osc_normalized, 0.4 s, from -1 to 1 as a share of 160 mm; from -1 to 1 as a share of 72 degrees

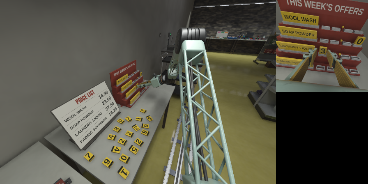R 1011 -261 127, 69 57 -45, 64 -77 -1, 48. Base. Head -23 32. Camera 63 174 689, 78 -33 -53, -39 -92 0

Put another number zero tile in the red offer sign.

[-0.459, 0.213, 0.041, -0.090, 0.106, -0.001, 0.46, 0.000, 0.000, 0.000, 0.000, 0.000]
